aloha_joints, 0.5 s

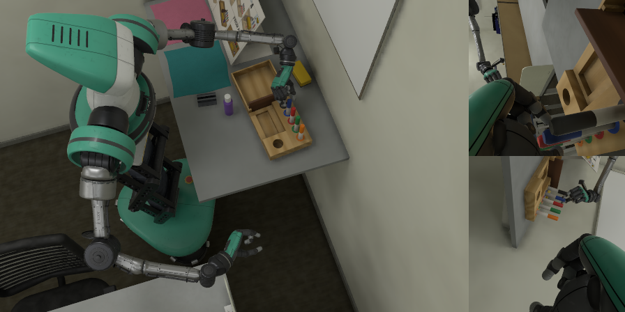R joints -4 59 -2 88 130 -54 -158, 493 -355 174, 88 22 -42, -24 97 1, 17, tips 15 24 124, 15 69 126, 6 44 74, -10 40 66, -21 39 59. L joints 49 33 -35 49 103 -90 -154, 558 219 139, 50 -52 -69, 72 69 0, 17, tips 15 -24 124, 15 -69 126, 6 -42 71, -10 -40 64, -21 -39 59. Torso joints 448. Base. Camera 522 -734 1761, -8 39 -92, 99 11 -4
[0.848, 0.574, -0.608, 0.855, 1.796, -1.571, -2.684, 0.17, 0.015, -0.024, 0.124, 0.015, -0.069, 0.126, 0.006, -0.042, 0.071, -0.010, -0.040, 0.064, -0.021, -0.039, 0.059, -0.071, 1.026, -0.027, 1.543, 2.263, -0.950, -2.757, 0.18, 0.015, 0.024, 0.124, 0.015, 0.069, 0.126, 0.006, 0.044, 0.074, -0.010, 0.040, 0.066, -0.021, 0.039, 0.059, 0.448, 0.000, 0.000, 0.000]

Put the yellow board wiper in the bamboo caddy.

[0.827, 0.630, -0.580, 0.962, 1.816, -1.590, -2.616, 0.18, 0.015, -0.024, 0.124, 0.015, -0.069, 0.126, 0.006, -0.043, 0.074, -0.010, -0.040, 0.065, -0.021, -0.039, 0.060, -0.071, 1.025, -0.027, 1.543, 2.263, -0.950, -2.757, 0.18, 0.015, 0.024, 0.124, 0.015, 0.070, 0.126, 0.006, 0.043, 0.074, -0.010, 0.040, 0.066, -0.021, 0.039, 0.059, 0.448, 0.000, 0.000, 0.000]
